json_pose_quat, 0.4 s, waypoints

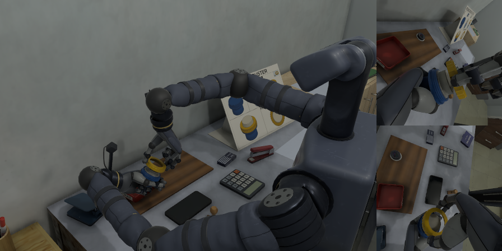R 530 21 997, 32 39 -87, -53 -68 -50, 61, tips 15 8 124, 24 84 125, 6 84 125, -10 43 56, -22 42 50. L 506 35 925, -91 -34 -25, -42 81 42, 0, tips 16 -45 121, 24 -57 123, 5 -41 117, -10 -44 56, -22 -42 51. Camera -23 788 1678, 43 -75 -50, -86 -51 1
{"right": {"position": [0.530, 0.021, 0.997], "rotation": [0.243, -0.913, 0.316, -0.091], "gripper": 0.061, "thumb": [0.015, 0.008, 0.124], "index": [0.024, 0.084, 0.125], "middle": [0.006, 0.084, 0.125], "ring": [-0.010, 0.043, 0.056], "little": [-0.022, 0.042, 0.050]}, "left": {"position": [0.506, 0.035, 0.925], "rotation": [0.613, 0.310, -0.726, -0.029], "gripper": 0.000, "thumb": [0.016, -0.045, 0.121], "index": [0.024, -0.057, 0.123], "middle": [0.005, -0.041, 0.117], "ring": [-0.010, -0.044, 0.056], "little": [-0.022, -0.042, 0.051]}}

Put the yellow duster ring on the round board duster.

{"right": {"position": [0.530, 0.020, 0.997], "gripper": 0.046, "thumb": [0.018, 0.043, 0.118], "index": [0.022, 0.066, 0.123], "middle": [0.007, 0.069, 0.122]}, "left": {"position": [0.506, 0.034, 0.925], "rotation": [0.613, 0.311, -0.726, -0.029], "thumb": [0.014, -0.057, 0.117], "index": [0.023, -0.051, 0.121], "middle": [0.005, -0.040, 0.115], "ring": [-0.010, -0.043, 0.055], "little": [-0.021, -0.041, 0.051]}}
